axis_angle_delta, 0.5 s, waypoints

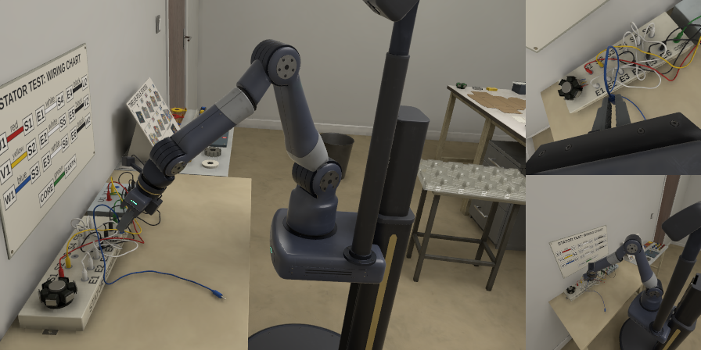R 556 216 170, 51 -3 -86, -22 -97 -10, 10. Base. Camera 274 1225 794, -4 -91 -42, -100 2 7

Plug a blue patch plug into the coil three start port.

position: 11.0 -3.4 -4.0; rotation: -0.52 -0.84 0.14 14.7; gripper: 0.0
base: 0.0 0.0 0.0
